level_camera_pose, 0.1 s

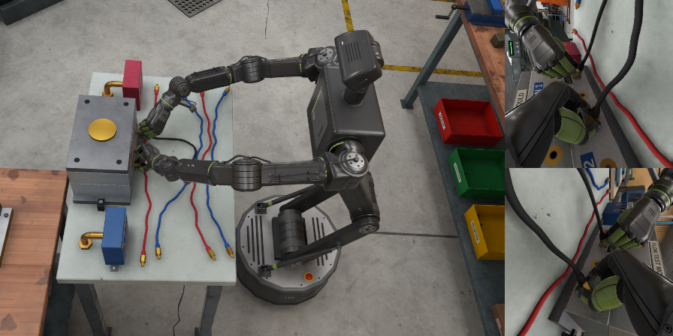R -183 1565 1150, -73 69 -2, 3 1 -100, 1, tips 25 37 123, 16 60 125, 7 46 62, -10 43 55, -22 42 51. L -182 1562 1009, -70 71 0, 1 0 -100, 3, tips 21 -35 123, 17 -59 125, 6 -45 63, -10 -43 55, -22 -42 50. Base. Camera 1620, 12 83 55, 99 -14 0
R454891538427569498503501400001t500500500i500500500m500500500r500500500l500500500 L454890502430571500501500400003t500500500i500500500m500500500r500500500l500500500 B500500500

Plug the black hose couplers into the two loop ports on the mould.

R452891538426567499502501400000t495533483i507467482l501500500 L453890501429570498502500400000t500465483i506533481
